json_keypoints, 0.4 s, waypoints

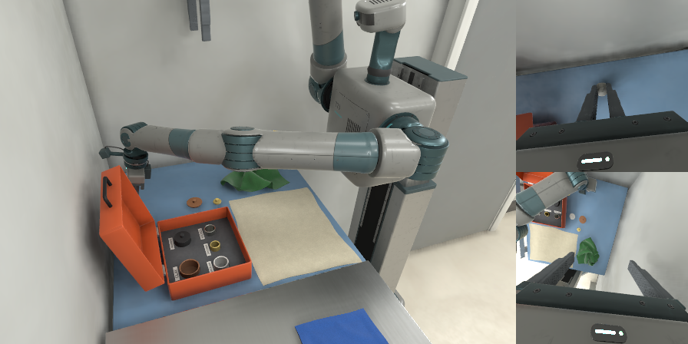R 503 -280 514, 0 0 -100, 9 -100 0, 128. L 782 -125 24, 21 0 -98, 1 -100 0, 20. Base. Camera 673 789 749, -26 -78 -57, -95 31 2
{"right": {"points": [502.9, -279.8, 633.6, 496.6, -206.0, 513.6, 509.4, -353.5, 513.6]}, "left": {"points": [757.7, -125.0, 141.1, 782.6, -145.2, 23.7, 782.4, -105.0, 23.6]}, "base": [0.0, 0.0, 0.000]}

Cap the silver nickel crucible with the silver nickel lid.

{"right": {"points": [502.8, -279.6, 633.6, 496.5, -205.9, 513.6, 509.4, -353.4, 513.7]}, "left": {"points": [757.8, -125.0, 141.2, 782.8, -142.2, 23.8, 782.6, -108.0, 23.7]}, "base": [0.7, -0.5, -0.001]}
